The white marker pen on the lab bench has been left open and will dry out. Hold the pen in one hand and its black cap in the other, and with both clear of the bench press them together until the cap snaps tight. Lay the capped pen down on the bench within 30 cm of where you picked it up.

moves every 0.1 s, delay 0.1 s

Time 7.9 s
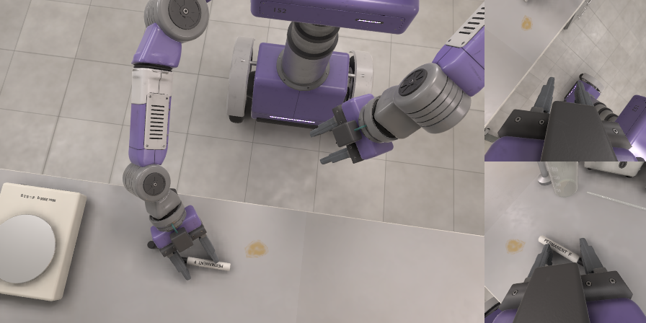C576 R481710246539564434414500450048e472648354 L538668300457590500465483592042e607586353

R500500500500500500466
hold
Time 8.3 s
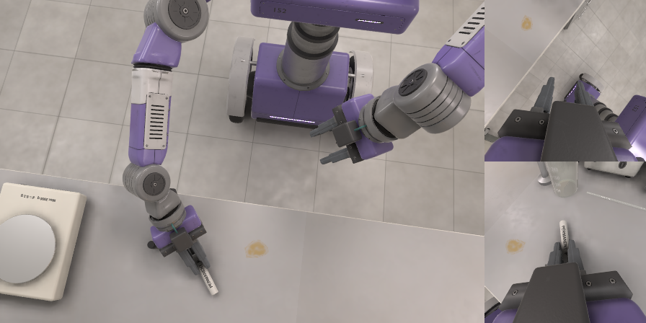C576 R481709246539564434414500450015e472648354 L538668300457590500465483592042e607586353

hold
R499493502 L498501498499503502500
R500485504 L496503497498506503500
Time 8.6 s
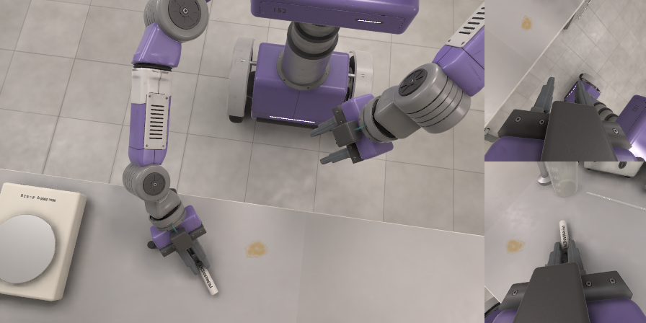C576 R481709246539564434414500450015e472648354 L538668300457590500465483592042e607586353

R504479512500497500500 L493506495498510504500
R512477522500492500500 L491507492497514506500
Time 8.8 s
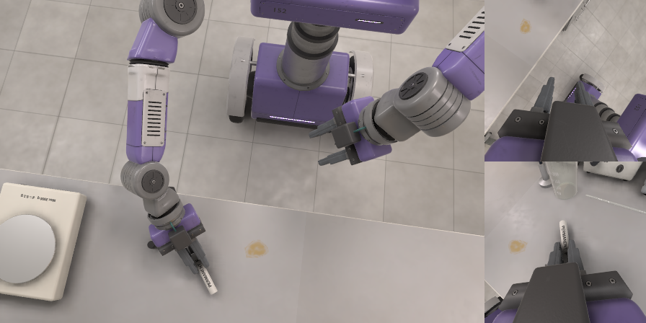C576 R481706247539564434414500450015e470644356 L537669299455589501470484594042e608587352

R522479531500488500500 L490508492496516507500
R531484538500484500500 L490508492496517507500
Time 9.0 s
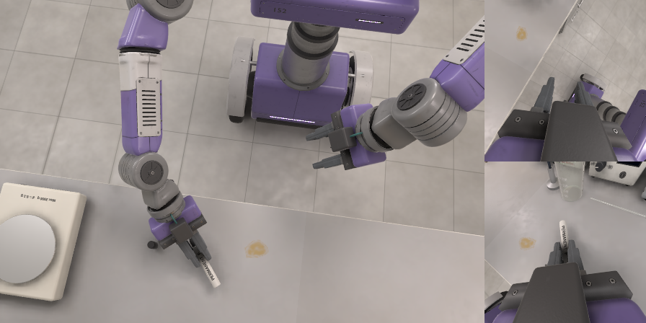C576 R483701251542564436416500445015e465638359 L535670298451587504481485597042e608591349

R534486542500482500500 L490509492496517506500
R534486543500482500500 L489509491496516506500
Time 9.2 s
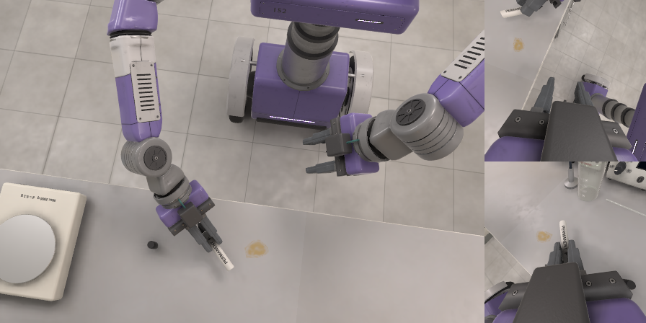C576 R490697260549564441423500436015e460631364 L533672296448585508494487599042e609596345

R534486543500482500500 L489509492497516507500
R534486543501482499500 L491508492497516507500
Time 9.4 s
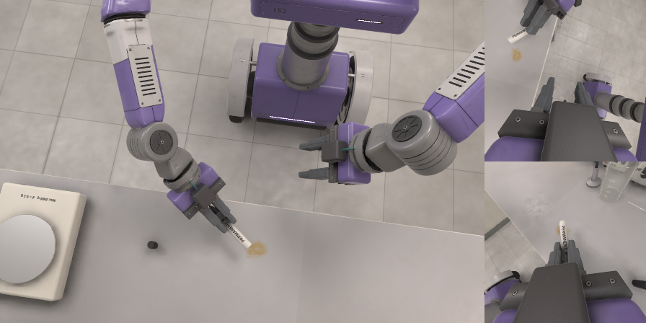C576 R497694269556564448432499427015e457626368 L530674294445583512507490599042e608602342

R534487542501482499500 L490508492496516506500
R532487540500483500500 L490508493496515506500
